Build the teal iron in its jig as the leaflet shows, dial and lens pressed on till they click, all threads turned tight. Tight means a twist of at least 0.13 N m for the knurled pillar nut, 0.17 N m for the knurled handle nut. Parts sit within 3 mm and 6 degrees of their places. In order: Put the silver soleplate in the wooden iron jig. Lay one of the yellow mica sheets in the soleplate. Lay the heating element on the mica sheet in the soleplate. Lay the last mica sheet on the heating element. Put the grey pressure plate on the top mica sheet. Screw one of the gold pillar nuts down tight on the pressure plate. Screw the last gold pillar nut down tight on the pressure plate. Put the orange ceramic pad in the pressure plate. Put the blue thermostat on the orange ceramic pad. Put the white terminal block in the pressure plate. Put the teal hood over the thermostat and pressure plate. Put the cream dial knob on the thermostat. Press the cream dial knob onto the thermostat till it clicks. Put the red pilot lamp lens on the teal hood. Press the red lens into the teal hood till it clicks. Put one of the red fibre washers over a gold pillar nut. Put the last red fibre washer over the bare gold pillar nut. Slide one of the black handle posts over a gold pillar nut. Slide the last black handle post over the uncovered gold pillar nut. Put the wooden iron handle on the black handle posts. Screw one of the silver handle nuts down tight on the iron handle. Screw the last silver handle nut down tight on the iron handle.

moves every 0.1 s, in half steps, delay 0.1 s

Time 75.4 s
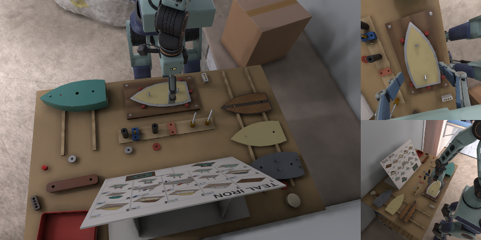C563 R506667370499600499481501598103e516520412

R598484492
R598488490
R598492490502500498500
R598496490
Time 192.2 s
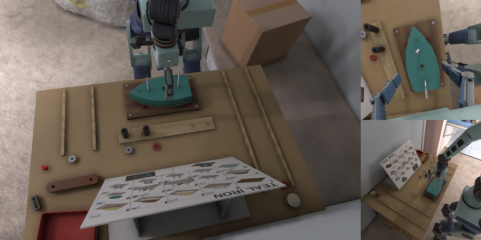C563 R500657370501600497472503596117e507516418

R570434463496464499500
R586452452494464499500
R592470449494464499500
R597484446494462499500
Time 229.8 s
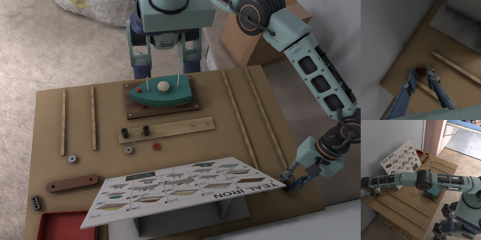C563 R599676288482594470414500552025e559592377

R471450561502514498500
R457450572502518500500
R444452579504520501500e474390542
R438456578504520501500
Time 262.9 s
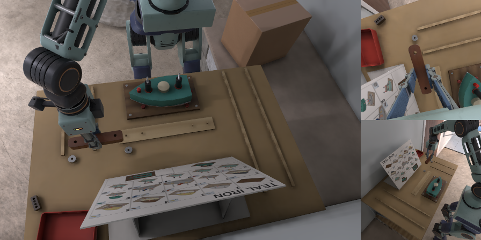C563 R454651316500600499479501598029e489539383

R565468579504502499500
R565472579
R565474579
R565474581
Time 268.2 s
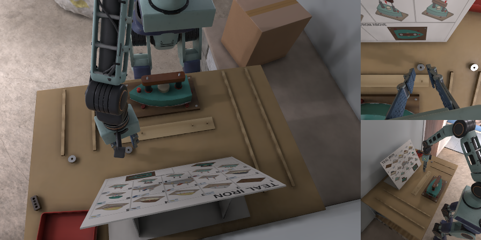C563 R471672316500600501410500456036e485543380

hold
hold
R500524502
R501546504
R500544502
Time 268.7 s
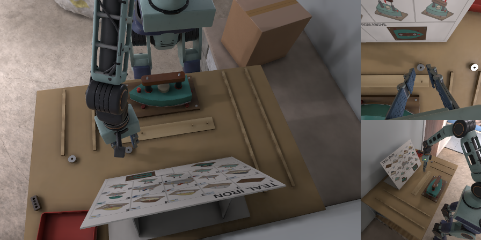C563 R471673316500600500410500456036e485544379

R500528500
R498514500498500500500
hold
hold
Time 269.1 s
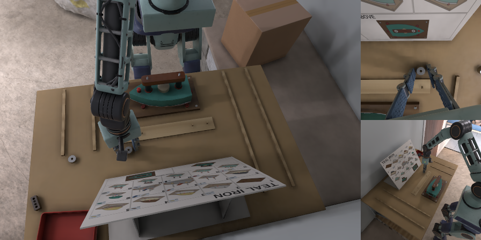C563 R471680317500600500410500456036e484547376

hold
R502500500500500500479
hold
R500500500
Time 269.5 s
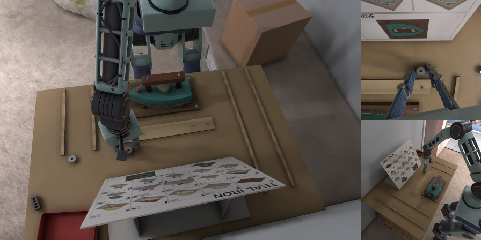C563 R471681317500600500410500456036e484547377

hold
hold
hold
hold
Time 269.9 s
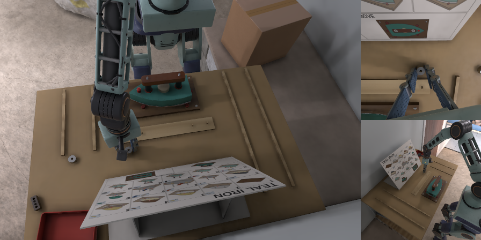C563 R471680317500600500410500456024e484547377

hold
hold
hold
R500494500500500500490
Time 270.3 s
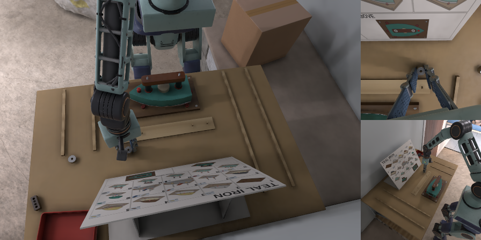C563 R471681317500600500410500456022e484547377

R500468500
R503440504500494500500
R517424523500462500500
R534426546500430500500
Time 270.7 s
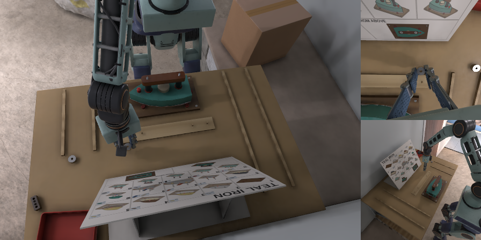C563 R472671318500600499413499451022e485543380

R545434562502418500500
R551442569502416500500
R553450573502414500500
R554454575502414500500
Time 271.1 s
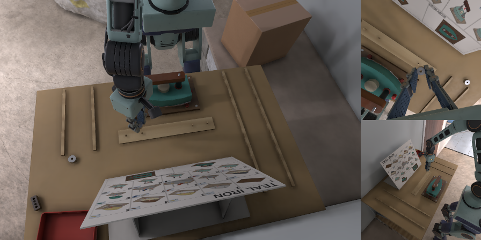C563 R482657332500600499458499409022e485529395

R556456576502414500500
R559458578502414498500
R559462580502414500500
R559464580502414500500
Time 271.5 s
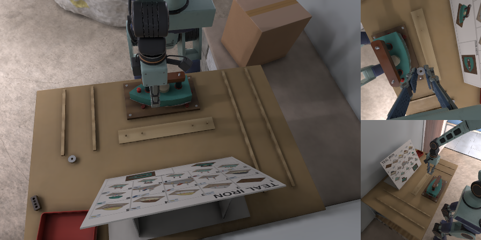C563 R494648349500600499523499403022e489520412

R561468582502414500500
R561476582502414498500
R556494574502414498500
R548510564502420500500
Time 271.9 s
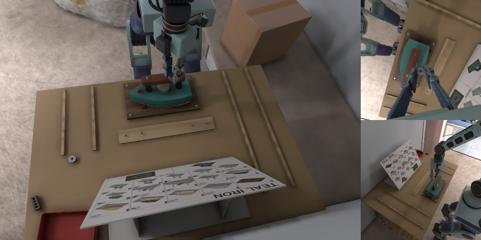C563 R507642367500600499578499437022e498513430

R528514539502450500500
R511510512
R502506498
hold
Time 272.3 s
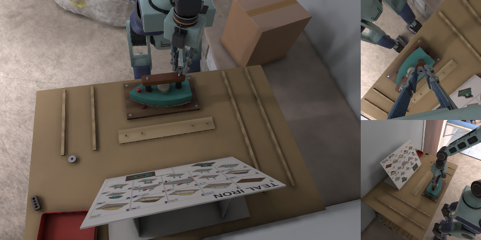C563 R512644374500600500593500464022e502512435

R500500500
hold
R500502500
R500506500
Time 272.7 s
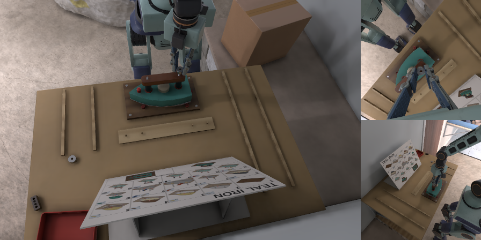C563 R512644374500600500593500463022e501512435

R498512500
R498512500
R500510500
R500512500
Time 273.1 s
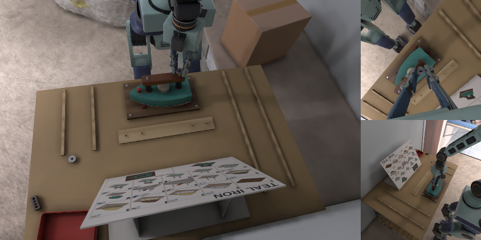C563 R512647374500600501593500463022e500513432

R500512500
R500508500
hold
hold
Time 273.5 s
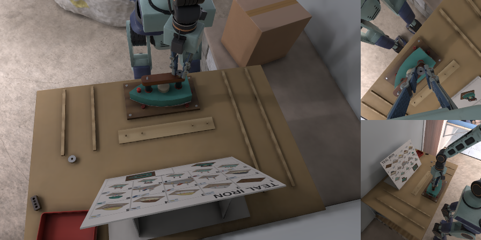C563 R512649374500600501593500463022e499513430

R500502500500548500500
R500504500500596500500
R498504500500614500500
R498504500500616500500
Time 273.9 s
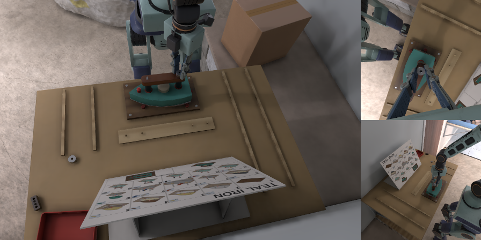C563 R512649374500600500567500426022e499513430

R498504500500616500500
R498504500500616500500
R498504500502618500500
R498504500502618500500
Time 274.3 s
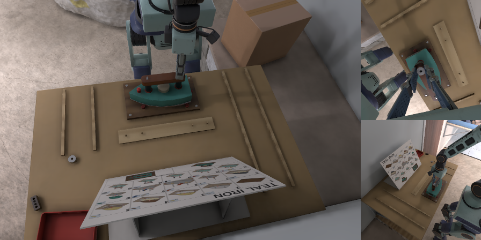C563 R512649374500600500486500401022e500513431

R498504500500614500500
R498504500500614500500
R498504500502616500500
R498504500502616500500
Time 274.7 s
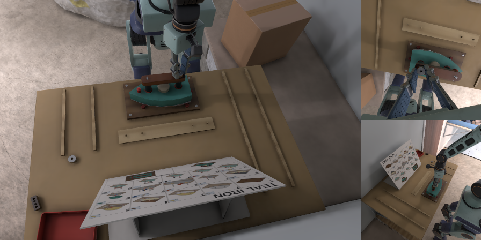C563 R512649374500600500415500447022e501513431

R498504500500618500500
R498504500500616500500
R498504500502616500500
R498504500500616500500
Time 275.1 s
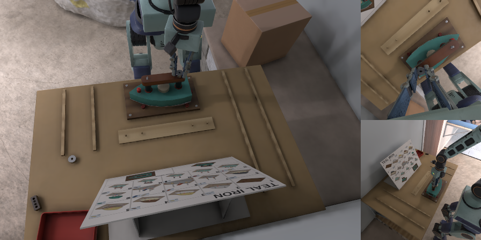C563 R512649374500600500405500531022e502513431

R498504500500616500500
R498504500500616498500
R498504500500616498500
R498504500500616500500
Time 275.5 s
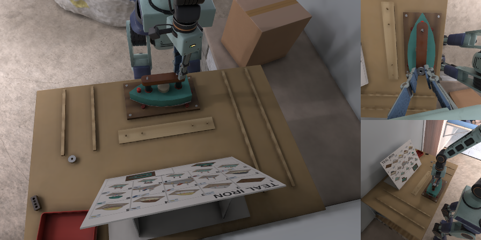C563 R512649374500600500463500593022e502513431

R498504500500614500500
R498504500500616500500
R498504500500616500500
R498504500500608500500
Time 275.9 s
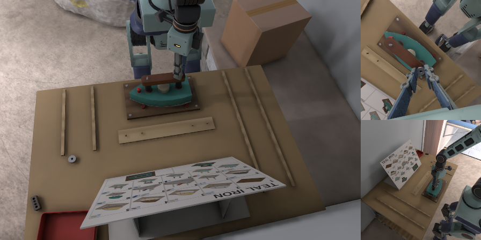C563 R512649374500600500548500588022e503513431

R498504500500566500500
R498504500500524500500
hold
hold
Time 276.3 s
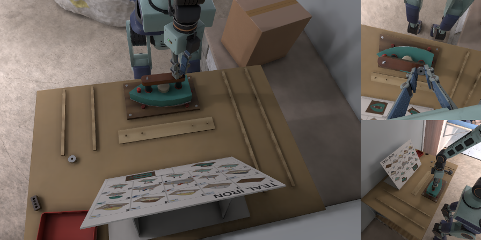C563 R512649374500600500578500562022e503513431

R498504500500500500511
hold
hold
hold
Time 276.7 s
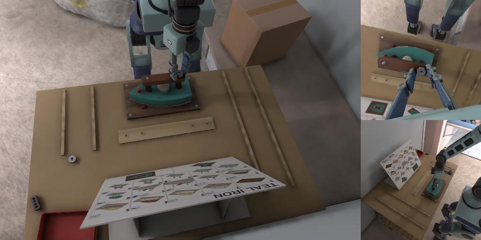C563 R512649374500600500579500562033e503513431

R500500500500492500500
R502496498500456500500
R502492498500416500500
R502494500500398500500
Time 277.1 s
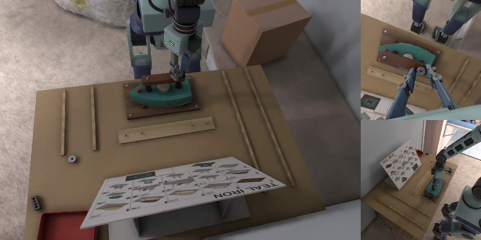C563 R512649373500600500562500578033e503513431

R500498500500394500500
R500500500500396500500
R500500500500394500500
R500500500500394500500
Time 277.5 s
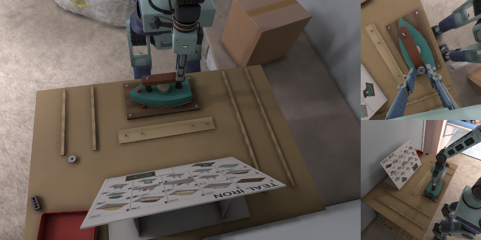C563 R512648373500600500487500599033e503513431

R500500500500394500500
R500500500500394500500
R500500500500394500500
R500500500500394500500
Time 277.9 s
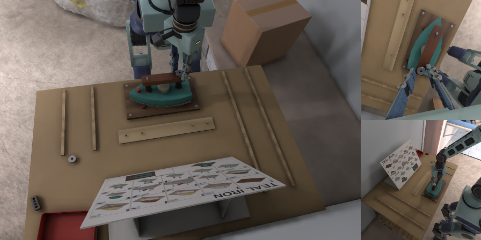C563 R512648373500600500419500559033e503513431

R500502500500394500500
R500502500500394500500
R500500500500394500500
R498500500500396500500e492500500
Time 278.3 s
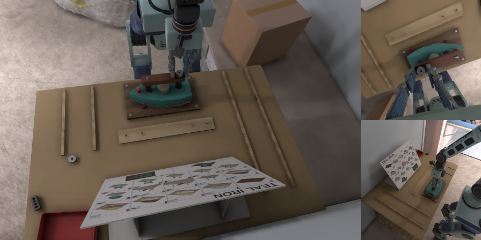C563 R512649373500600500401500483033e502513431

R498500500498394500500
R500500500498394500500
R502500502500394500500
R500500500500396500500
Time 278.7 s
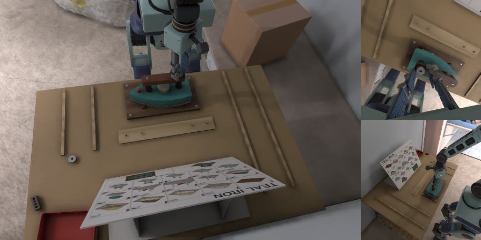C563 R512648374500600500444500417033e501513431

R498500500500394500500
R500500500500394500500
R500500500500394500500
R500500500498396500500
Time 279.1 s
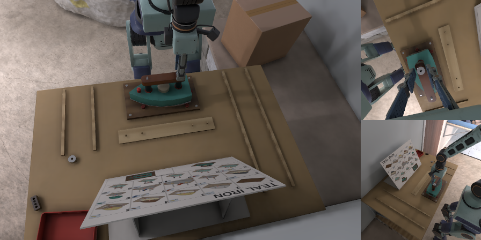C563 R512649374501600500521500402033e501513431

R500500500498400500482
R500500500500440500500
R500500500500480500500
hold
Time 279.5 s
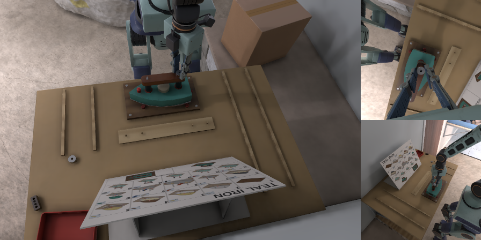C563 R512649374500600500571500430024e500513431

hold
hold
R500500500500508500490
R500500500500548500500
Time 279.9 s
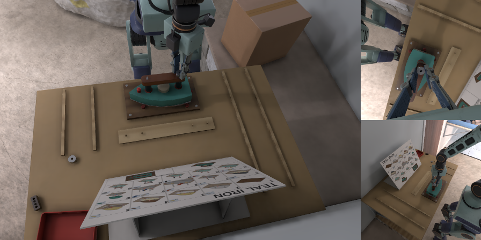C563 R512649374500600500571500429022e501513431

R500500500500590500500
R500500500500606500500
R500500500502612500500
R500500500502612500500
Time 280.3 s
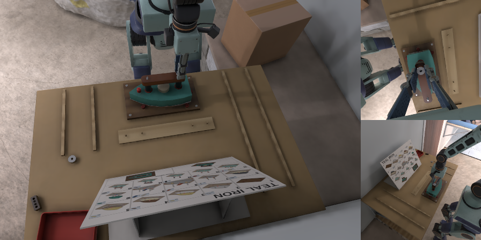C563 R512649374500600500512500401022e501513431

R500500500500610500500
R500500500500610500500
R500500498502610500500
R500500498502612498500
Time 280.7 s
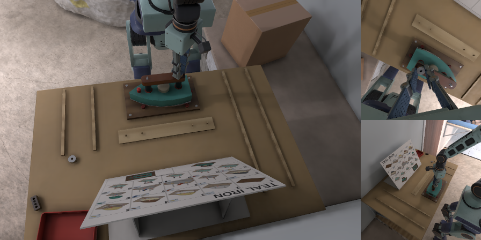C563 R512649374500600500434500425022e502513431

R500500498500612498500
R500500498500610500500
R500500498500612500500
R500500498500612500500
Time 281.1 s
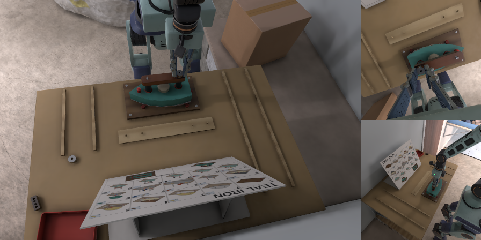C563 R512649374500600500400500500022e502513431

R500500498500610500500
R500500498500612500500
R500500498500612498500
R500500498500612500500
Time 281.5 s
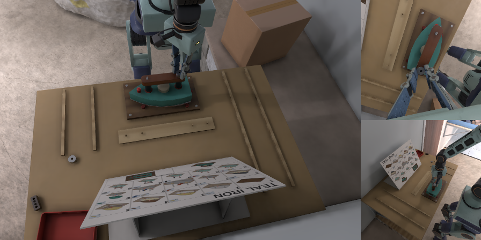C563 R512649374500600500433500575022e502513431

R500500498500612500500
R500500498500612500500
R500500500500610500500
R500500500500610500500
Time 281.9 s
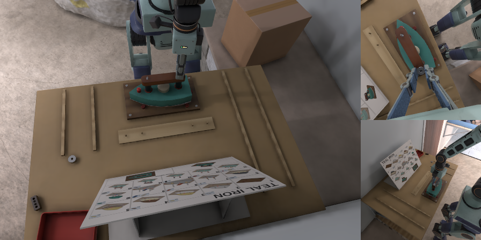C563 R512649374500600500513500599022e503513431

R500500500500604500500
R500500500500564500500
R500500500500524500500
hold
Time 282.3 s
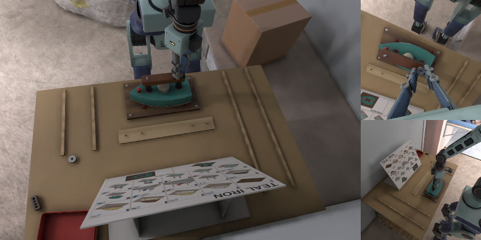C563 R512649374500600500566500575022e503513431

hold
R500500500500498500511
hold
hold
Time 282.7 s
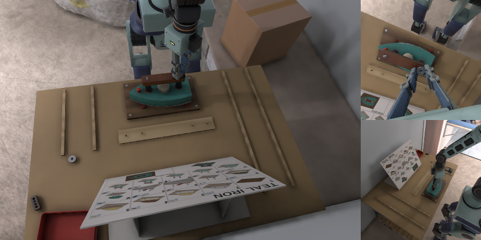C563 R512649374500600500567500575028e503513431

hold
R500500500500492500500
R500500500500454500500
R500498500500412500500
